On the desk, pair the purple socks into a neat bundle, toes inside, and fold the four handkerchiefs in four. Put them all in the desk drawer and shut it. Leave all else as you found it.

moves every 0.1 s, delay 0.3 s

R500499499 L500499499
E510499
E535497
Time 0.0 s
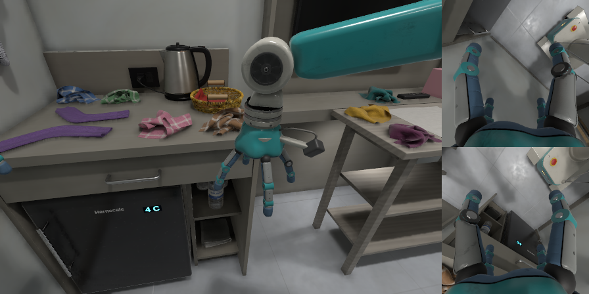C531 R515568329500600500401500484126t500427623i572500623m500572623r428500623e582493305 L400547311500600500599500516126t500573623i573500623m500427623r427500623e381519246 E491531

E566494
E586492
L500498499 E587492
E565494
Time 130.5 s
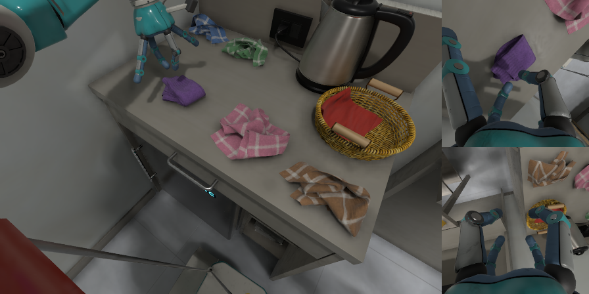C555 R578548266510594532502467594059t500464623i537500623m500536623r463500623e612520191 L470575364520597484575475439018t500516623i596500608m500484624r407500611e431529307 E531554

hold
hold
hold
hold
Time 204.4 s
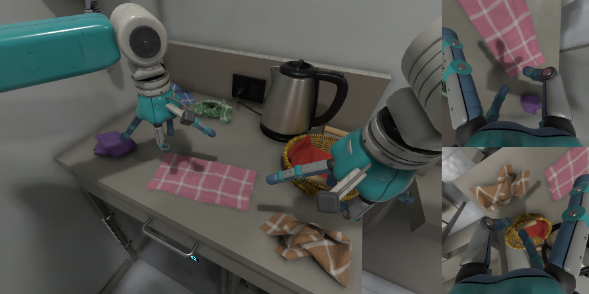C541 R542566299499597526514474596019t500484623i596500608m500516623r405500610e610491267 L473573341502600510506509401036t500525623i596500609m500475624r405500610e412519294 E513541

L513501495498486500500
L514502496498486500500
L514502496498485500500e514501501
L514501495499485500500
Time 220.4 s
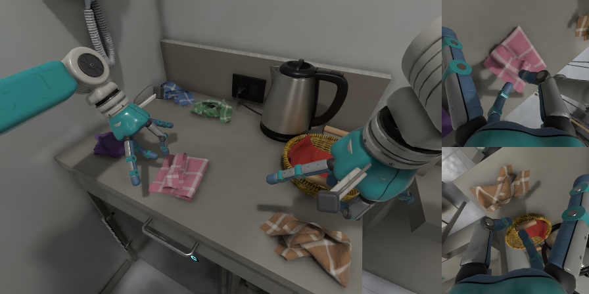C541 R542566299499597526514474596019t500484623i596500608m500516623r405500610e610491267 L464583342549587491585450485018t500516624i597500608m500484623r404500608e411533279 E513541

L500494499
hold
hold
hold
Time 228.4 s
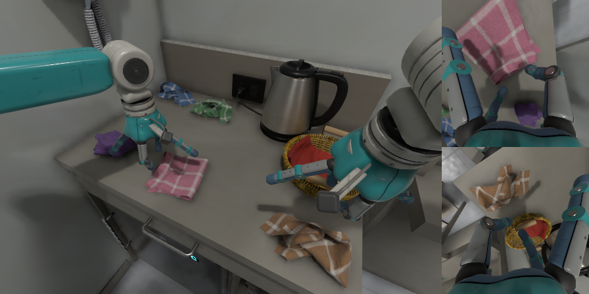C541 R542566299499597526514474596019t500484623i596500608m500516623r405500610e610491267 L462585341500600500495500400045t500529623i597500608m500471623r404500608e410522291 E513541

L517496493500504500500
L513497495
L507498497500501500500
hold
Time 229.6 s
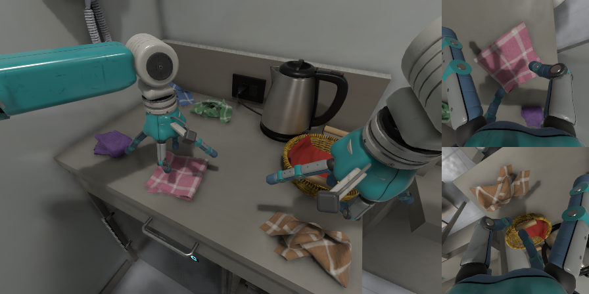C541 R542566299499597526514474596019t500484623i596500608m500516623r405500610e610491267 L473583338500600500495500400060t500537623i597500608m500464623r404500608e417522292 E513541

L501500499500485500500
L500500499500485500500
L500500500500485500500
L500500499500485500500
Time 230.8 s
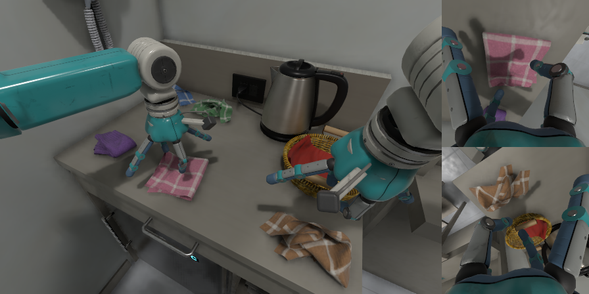C541 R542566299499597526514474596019t500484623i596500608m500516623r405500610e610491267 L473584338500600500562500421066t500540623i597500608m500461623r404500608e420527289 E513541

L500502499500485500500
L500502499500485500500
L501503499501485500500
L501503500501485500500
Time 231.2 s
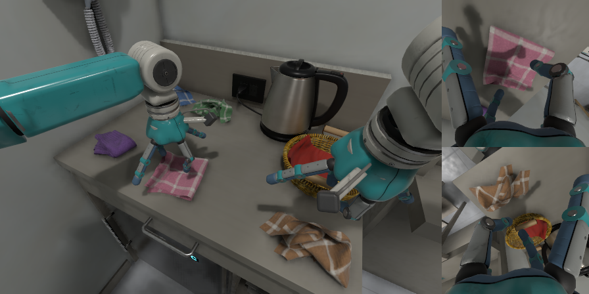C541 R542566299499597526514474596019t500484623i596500608m500516623r405500610e610491267 L473586338500600500579500438066t500540623i597500608m500461623r404500608e422529287 E513541

L500504499500486500500e503501498
L500510499500488500500e503502498
L500515499500491500500
L501514498500493500500
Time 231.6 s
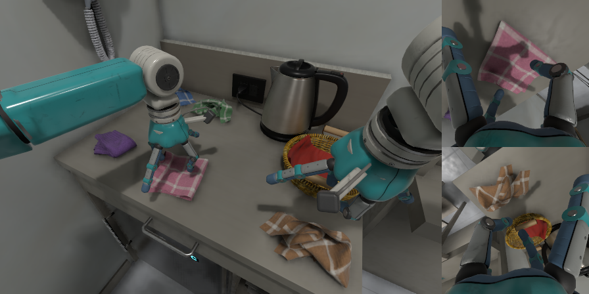C541 R542566299499597526514474596019t500484623i596500608m500516623r405500610e610491267 L474587338500600500590500456066t500540623i597500608m500461623r404500608e424530285 E513541

L500510499500495500500
L500506499
L500501499
hold
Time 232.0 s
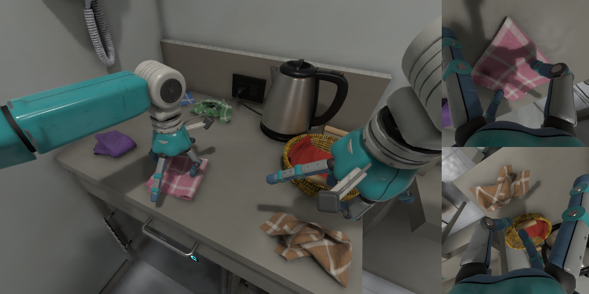C541 R542566299499597526514474596019t500484623i596500608m500516623r405500610e610491267 L474594338500600500596500471066t500540623i597500608m500461623r404500608e426532284 E513541

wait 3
L500500500
hold
L500500499
L500500499
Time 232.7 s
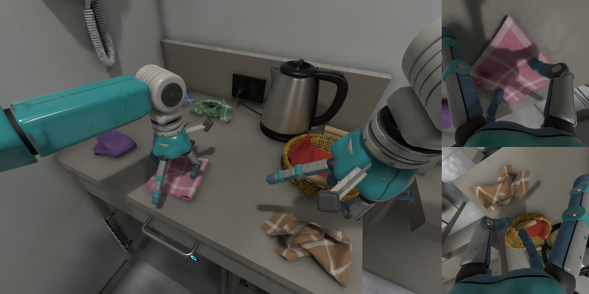C541 R542566299499597526514474596019t500484623i596500608m500516623r405500610e610491267 L474595338500600500596500471066t500540623i597500608m500461623r404500608e426532283 E513541

L500500499
L500500499
hold
L500500499
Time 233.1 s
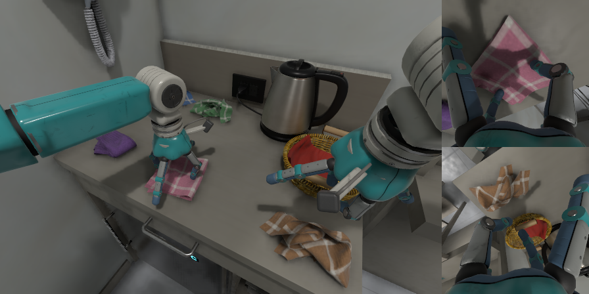C541 R542566299499597526514474596019t500484623i596500608m500516623r405500610e610491267 L474595338500600500596500471066t500540623i597500608m500461623r404500608e427532283 E513541

L500500500
hold
hold
hold
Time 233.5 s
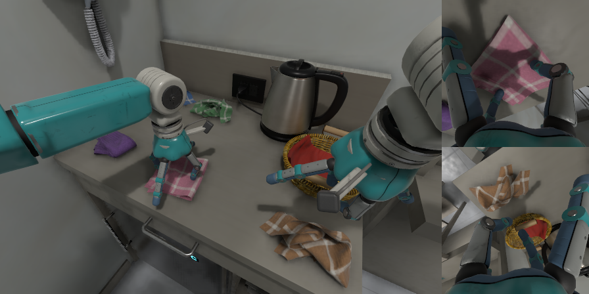C541 R542566299499597526514474596019t500484623i596500608m500516623r405500610e610491267 L474596338500600500596500471066t500540623i597500608m500461623r404500608e427532283 E513541

L499499499
L496500500
L493500501501501500500
L490500502500502500500
L488500503500503500500
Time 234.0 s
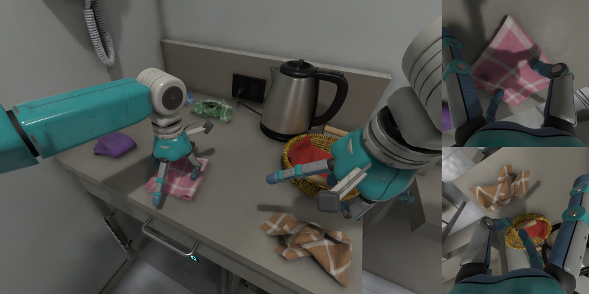C541 R542566299499597526514474596019t500484623i596500608m500516623r405500610e610491267 L474596338500600500596500471066t500540623i597500608m500461623r404500608e427532283 E513541

L486500504500503500500
L485500504500503500500
L485500504500504500500m500499501
L484500504500504500500t500499500m500498501
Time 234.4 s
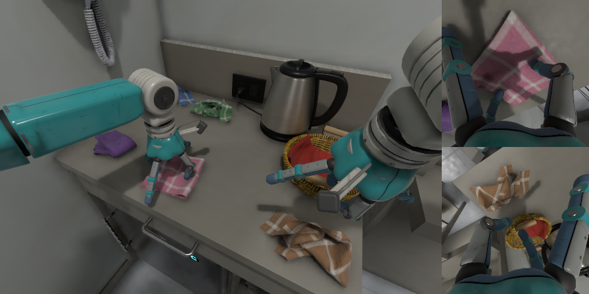C541 R542566299499597526514474596019t500484623i596500608m500516623r405500610e610491267 L470597339500600500595500469066t500540623i597500608m500461623r404500608e424532283 E513541

L484500504500503500500
L485500503500503500500
L484500503500504500500
L484500503500504499500m500498501
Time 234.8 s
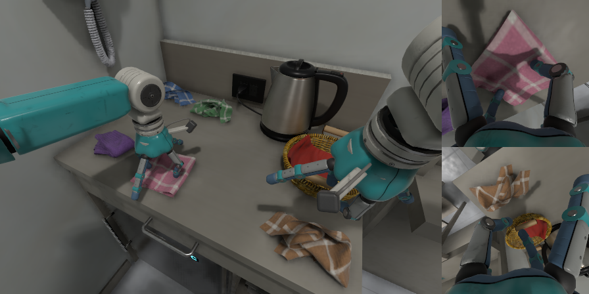C541 R542566299499597526514474596019t500484623i596500608m500516623r405500610e610491267 L463597341500600500593500463065t500540623i597500608m500461623r404500608e420531284 E513541

L484500504500503499500m500497501
L485501503500503500500
L486501503500503500500
L487500503500503500500
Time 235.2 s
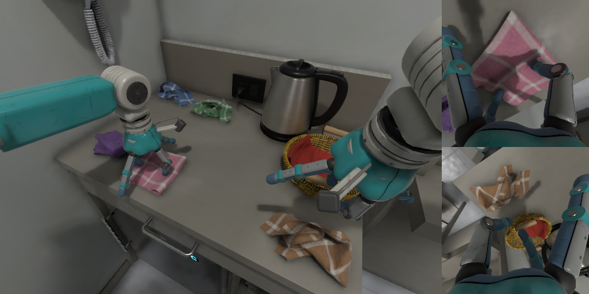C541 R542566299499597526514474596019t500484623i596500608m500516623r405500610e610491267 L457597343500600500591500458065t500540623i597500608m500461623r404500608e416530284 E513541

L490500502m500497500
L493500501500501500500
hold
hold
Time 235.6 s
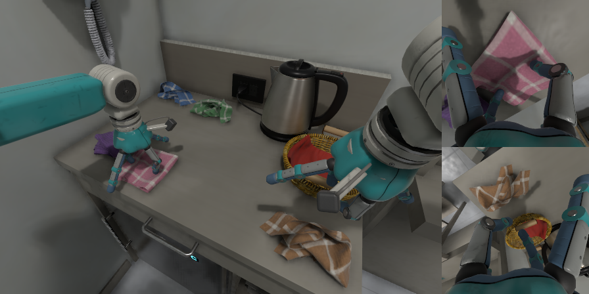C541 R542566299499597526514474596019t500484623i596500608m500516623r405500610e610491267 L450597345500600501589500454066t500539623i597500608m500460623r404500608e413529284 E513541

L500495499t500501500
L499490499
L499484500m500501500
L500480500499501500500
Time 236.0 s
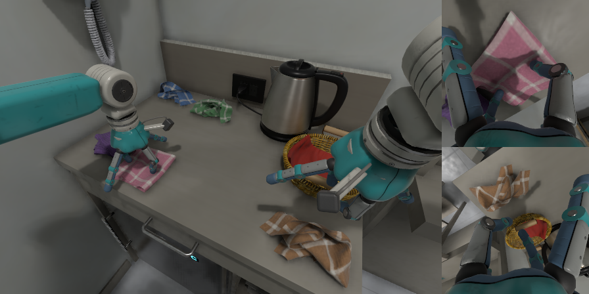C541 R542566299499597526514474596019t500484623i596500608m500516623r405500610e610491267 L449597345500600501589501453066t500539623i597500608m500459623r404500608e412529284 E513541

L501477500499503500500m500502500
L502475499500506499500
L504475498500509499500
L507477496500511500500
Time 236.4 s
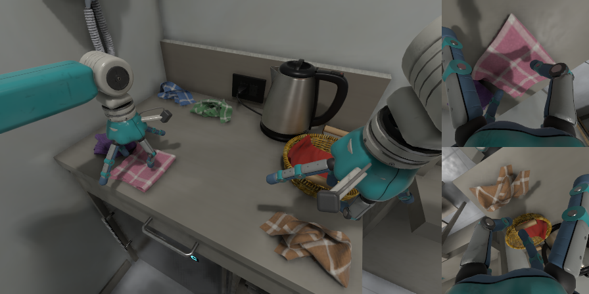C541 R542566299499597526514474596019t500484623i596500608m500516623r405500610e610491267 L449590345500600500588500452067t500540623i597500608m500459623r404500608e410528284 E513541

L509479496500511500500
L510481495499510500500
L509485496499509500500
L507488497500506500500
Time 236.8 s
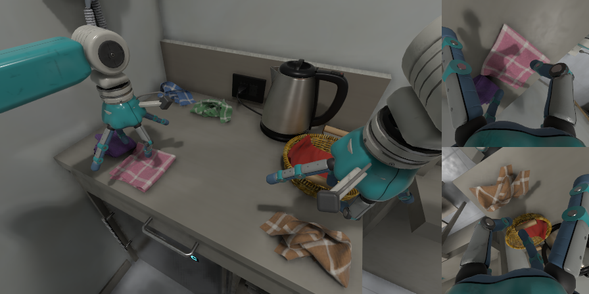C541 R542566299499597526514474596019t500484623i596500608m500516623r405500610e610491267 L451580345501600500580500440067t500540623i597500608m500460623r404500608e408526286 E513541

L504493498500503500500
hold
hold
R499499500500497500500t500495500m500505500 L500499499
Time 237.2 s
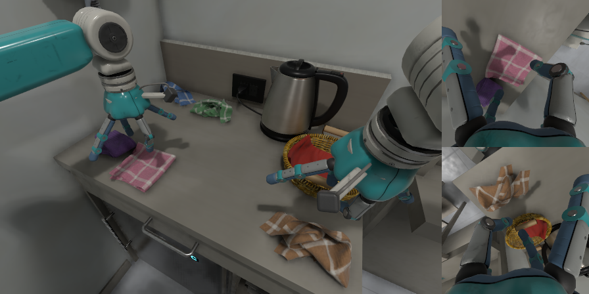C541 R542566299499597526514474596019t500484623i596500608m500516623r405500610e610491267 L455574343501600500573499432066t500540623i597500608m500460623r404500608e408524287 E513541

R498499500499494499500t500491500m500509500
R498499500498491498500
R497499500498488498500
R497499500498487498500
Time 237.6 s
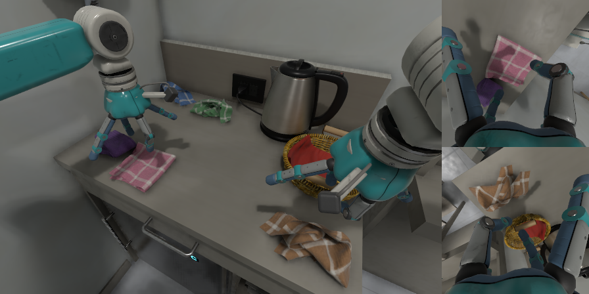C541 R542566299499597526511474596023t500482623i596500608m500518623r405500610e610491267 L455574343500600499573499431066t500540623i597500608m500460623r404500608e408524288 E513541

R497499500498486498500
R496500501498485498500
R496500501498485498500
R496500501498486498500
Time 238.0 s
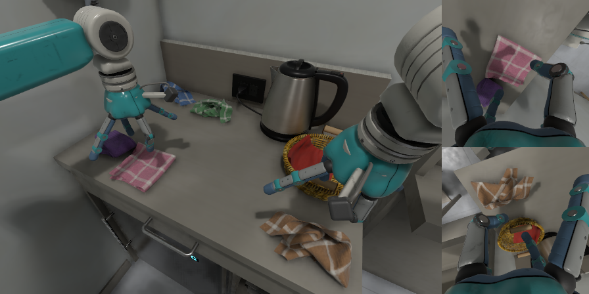C541 R541566300497597522493477597036t500475623i596500608m500525623r405500610e609489269 L455574343501600499573499431066t500540623i597500608m500460623r404500608e408524288 E513541

R496500500497486498500
R496501500497485498500e494492506
R496501501498485498500
R496501501498486498500
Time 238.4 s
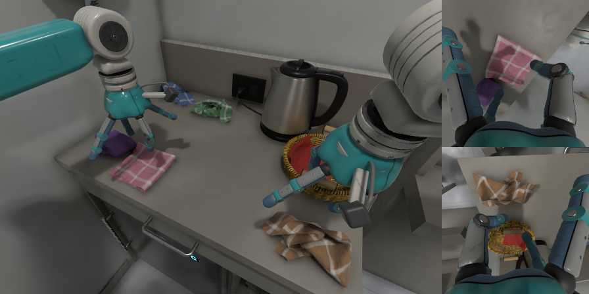C541 R539567300496598518471481594037t500475623i596500608m500525623r405500610e607487270 L455574343501600499573499431066t500540623i597500608m500460623r404500608e408524288 E513541

R496501501498486498500
R496501501498485498500
R495502500497485498500
R495502500497486498500
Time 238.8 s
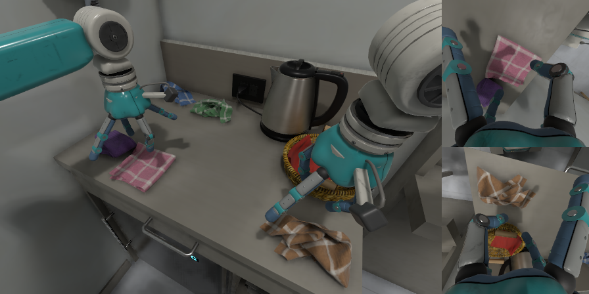C541 R538568301495599514452485587037t500475623i596500608m500525623r405500610e604485273 L455574343501600499573499431066t500540623i597500608m500460623r404500608e408524288 E513541

R496502501498486498500
R496502501498485498500
R496503501498485498500
R495503501498485498500
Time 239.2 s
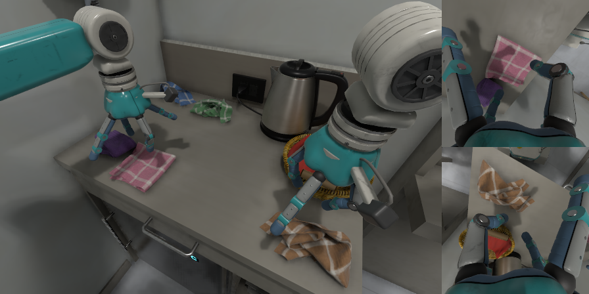C541 R536569301495599509434490574037t500475623i596500608m500525623r405500610e601484275 L455574343501600499573499431066t500540623i597500608m500460623r404500608e408524288 E513541

R495503501498485498500
R495503501498486498500
R495503501498486498500
R496503501497486498500
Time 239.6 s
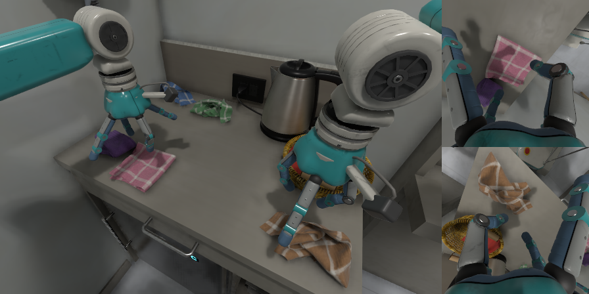C541 R534571302497600505416495555037t500475623i596500608m500525623r405500610e597484277 L455574343501600499573499431066t500540623i597500608m500460623r404500608e408524288 E513541

R495504501498485498500
R495505501499485499500e489500504
R495507501500485499500
R496509501500485500500
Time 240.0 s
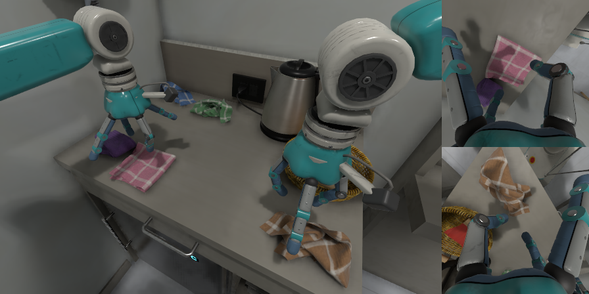C541 R532573303499600500406499535037t500475623i596500608m500525623r405500610e592485278 L455574343501600499573499431066t500540623i597500608m500460623r404500608e408524288 E513541

R495511500500486500500
R496511500500487500500
R496510501500488500500
R497508501500490500500
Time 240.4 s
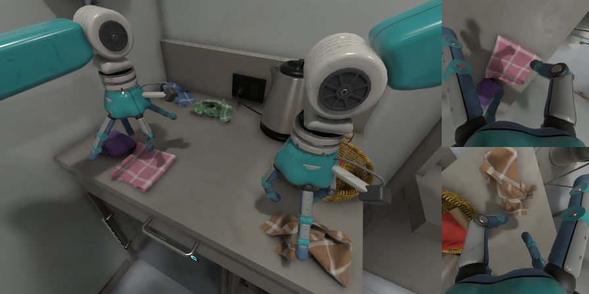C541 R530577303500600500401500512037t500475623i596500608m500525623r405500610e588485279 L455574343501600499573499431066t500540623i597500608m500460623r404500608e408524288 E513541

R497505500500492500500
R498502499
hold
hold
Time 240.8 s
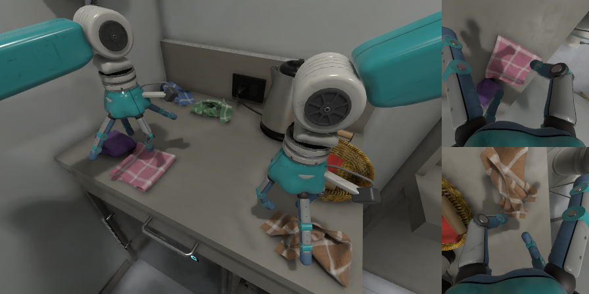C541 R528581304500600500400500497037t500475623i596500608m500525623r405500610e585489279 L455574343501600499573499431066t500540623i597500608m500460623r404500608e408524288 E513541

R500501500500498500500t500502500m500498500
R499503501500495500500t500504499i499500501m500494498r499500499
R498505501500493500500t500502500i501500500m500498500
R498507501501491500500t500505499i499500501m500493498
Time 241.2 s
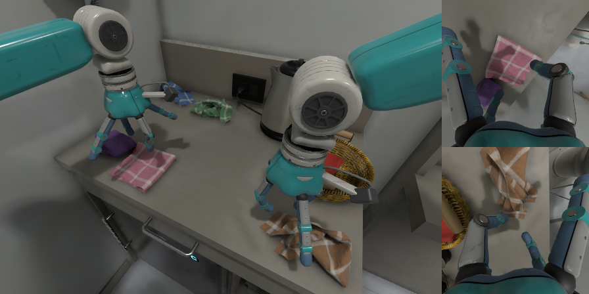C541 R528582304500600500400500493037t500475623i596500608m500525623r405500610e584489279 L455574343501600499573499431066t500540623i597500608m500460623r404500608e408524288 E513541

R497508501501489500500t500499501i500500499m500502501
R497509502500489500500m500501501r498500498
R498510501500489500500i502500498
R499510500500489500500t500499500i502500498
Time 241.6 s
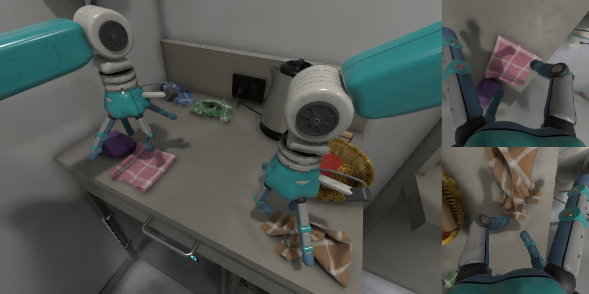C541 R527586305500600500402500481027t500480622i596500609m500520622r406500610e583491279 L455574343501600499573499431066t500540623i597500608m500460623r404500608e408524288 E513541

R500509500500491500500i502500498
R500509500500495500500r497500497
R500509500i502500498
R500508499501499500500i502500498
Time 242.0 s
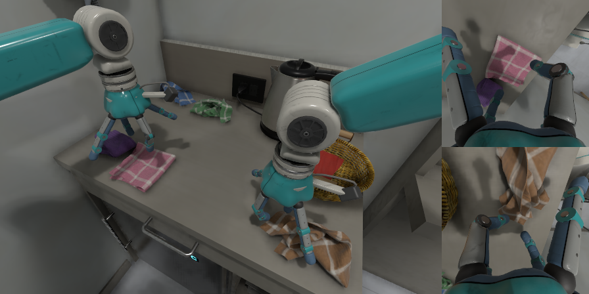C541 R526590305500600500407500464032t500477623i593500611m500522623r406500610e580494279 L455574343501600499573499431066t500540623i597500608m500460623r404500608e408524288 E513541

R500506499
R500504500500500500500i502500498r498500498
R500502500i504500496
Rr497500497
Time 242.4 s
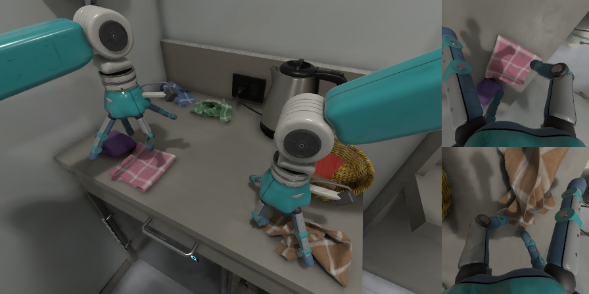C541 R526595306500600501408500461032t500477623i592500612m500522623r406500610e579497278 L455574343501600499573499431066t500540623i597500608m500460623r404500608e408524288 E513541

Rr497500497
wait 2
R500500499
R500501499
R500502499
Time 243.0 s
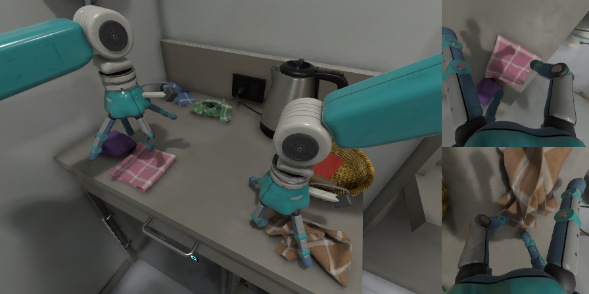C541 R526596306500600500408500461032t500477623i592500612m500522623r406500610e578499277 L455574343501600499573499431066t500540623i597500608m500460623r404500608e408524288 E513541

R500502500
R500502500
R499501499
R499501499
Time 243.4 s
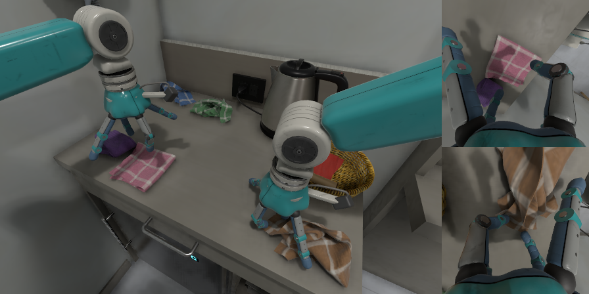C541 R527597306500600500408500461032t500477623i592500612m500522623r406500610e578499277 L455574343501600499573499431066t500540623i597500608m500460623r404500608e408524288 E513541

R500502500
hold
hold
Rt500503501m500496500r498500498
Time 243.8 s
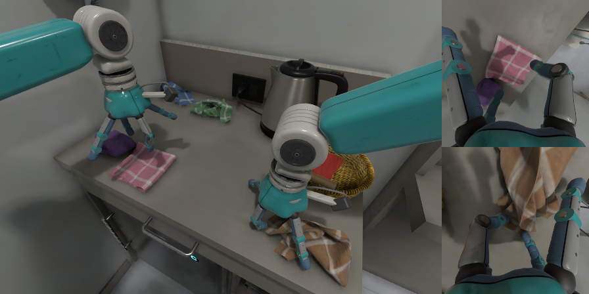C541 R526598306500600500408500461032t500477623i592500612m500522623r406500610e577500277 L455574343501600499573499431066t500540623i597500608m500460623r404500608e408524288 E513541

R500501499m500495500
Rt500504500
Rt500504500m500495500
R500502498t500504500m500495500
Rt500503501
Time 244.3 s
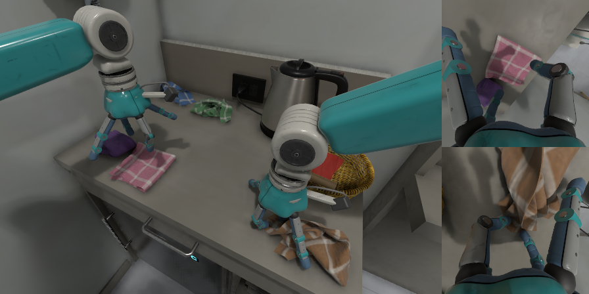C541 R526598306500600501408501461024t500482623i592500612m500519623r406500611e577500277 L455574343501600499573499431066t500540623i597500608m500460623r404500608e408524288 E513541

Rt500503501m500496500
Rt500503501m500496500
Rt500503501m500496500
R500502499t500503501m500496500
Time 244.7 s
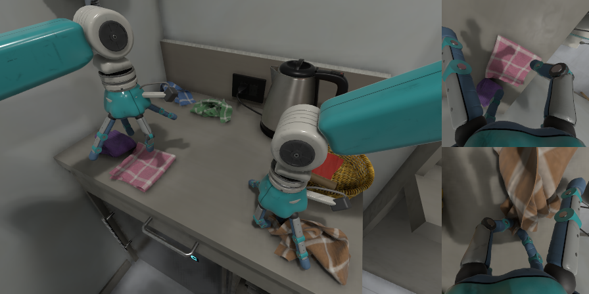C541 R526598306500600501408500461013t500487622i592500612m500514623r406500611e577501277 L455574343501600499573499431066t500540623i597500608m500460623r404500608e408524288 E513541

Rt500503501m500496500
Rt500503501m500496500
Rt500498501m500495500
R501502498m500494500
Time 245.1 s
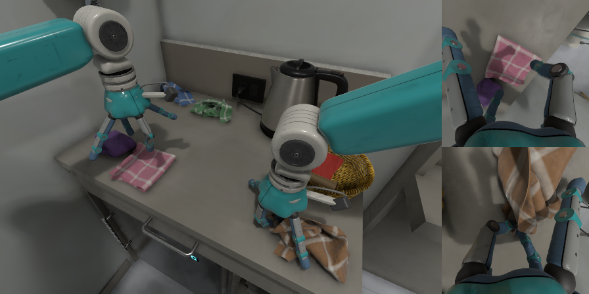C541 R526598306500600501408500461005t500492622i592500612m500510623r406500611e577501277 L455574343501600499573499431066t500540623i597500608m500460623r404500608e408524288 E513541

Rt500503498m500494497r498500498
Rt500508496i502500499m500490494r500500499
R502502499t500511495i498500501m500488492r503500503
Ri496500503m500488493r505500504
Ri495500504r505500504
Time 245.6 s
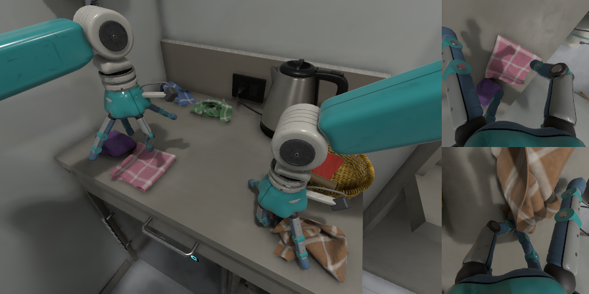C541 R526598306500600501408500461001t500492623i592500612m500507624r407500611e577500277 L455574343501600499573499431066t500540623i597500608m500460623r404500608e408524288 E513541

Ri494500504
R500502499i494500504r504500502
Rr503500502
Ri495500503
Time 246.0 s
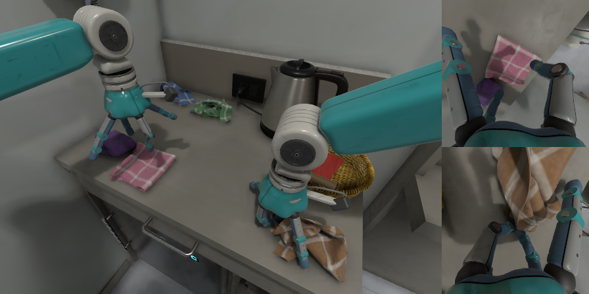C541 R526598306500600501408500461000t500494623i589500615m500508623r412500615e577500277 L455574343501600499573499431066t500540623i597500608m500460623r404500608e408524288 E513541

Rr504500503
Ri496500502r503500502
Rr501500501
Ri498500501r499500499
Ri497500501
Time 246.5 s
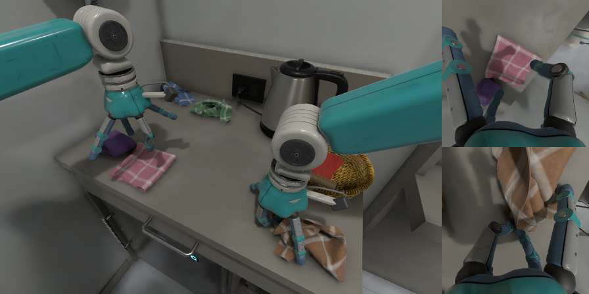C541 R526598306500600501408500461000t500494623i583500619m500508623r415500617e577501277 L455574343501600499573499431066t500540623i597500608m500460623r404500608e408524288 E513541

hold
Ri497500501r501500500
Ri498500501r503500502
Rr504500502
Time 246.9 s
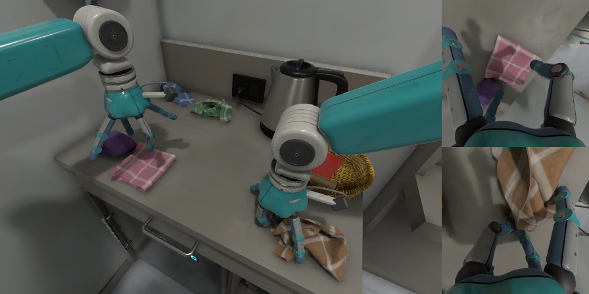C541 R526598306500600501408500461000t500494623i579500620m500508623r417500619e577501277 L455574343501600499573499431066t500540623i597500608m500460623r404500608e408524288 E513541

Rr504500502
Rr502500501
Rr502500501
R500499500r502500501
R500497499
R500495499
R500491499r501500500
R500487499
R500484499r501500500
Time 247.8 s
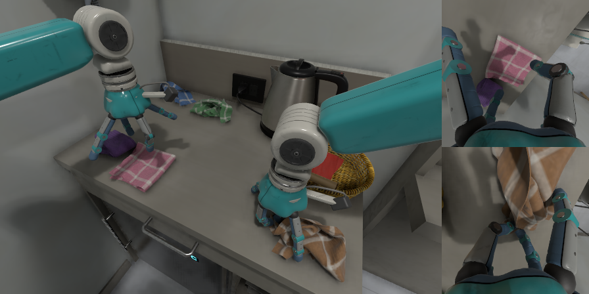C541 R526598306500600500408500461000t500494623i576500622m500508623r422500621e577500277 L455574343501600499573499431066t500540623i597500608m500460623r404500608e408524288 E513541

R499483499r501500501
R499483500
R499483500
R499485499
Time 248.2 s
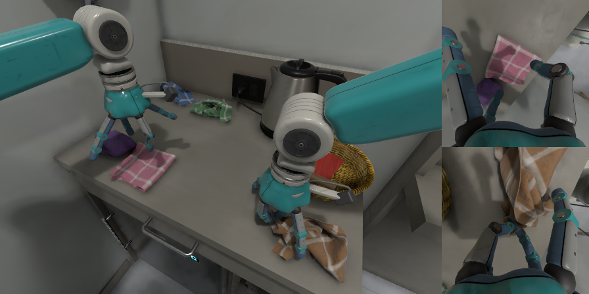C541 R526593306500600500408500461000t500494623i575500622m500508623r424500621e579497278 L455574343501600499573499431066t500540623i597500608m500460623r404500608e408524288 E513541

R499486499r499500499
R500488499
R500491499r499500499
Rr501500500
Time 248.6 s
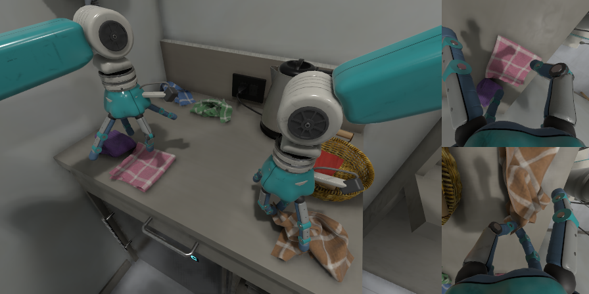C541 R526586306500600500408500461000t500494623i575500622m500508623r424500622e581493279 L455574343501600499573499431066t500540623i597500608m500460623r404500608e408524288 E513541

hold
R500498499
hold
R500497500 Lt500496500m500504500
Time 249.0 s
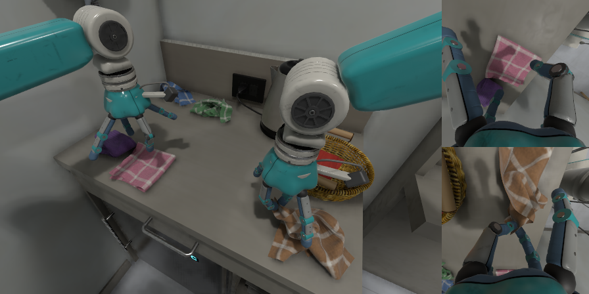C541 R526583306500600500408500461000t500494623i575500622m500508623r424500621e582491280 L455574343501600499573499431066t500540623i597500608m500460623r404500608e408524288 E513541

R499493500501502501500 L501497498501501498500t500488500m500512500
R499486500501505501500 L502496497502503496500t500488500m500512500
R499479500501508501500e505486503 L503495496503504494500t500488500m500513500
R498475500502509501500e506482503 L504494495504505492500t500491500m500510500
R498471501502511502500 L504493495504506491500t500495499i499500501m500507498r501500501
